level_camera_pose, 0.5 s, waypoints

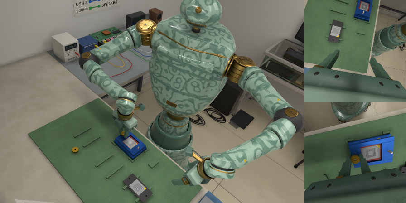R -18 876 717, 0 100 1, 74 1 -67, 25. L 226 792 477, -36 87 34, 69 -1 73, 93. Base. Camera 935, 9 68 73, 99 -13 0
R496719429500600501574501433025 L556698369464587534569499573093 B500500500

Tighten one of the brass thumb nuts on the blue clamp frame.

R496719429499600501520501402000 L556698369464587535569499573093 B500500501
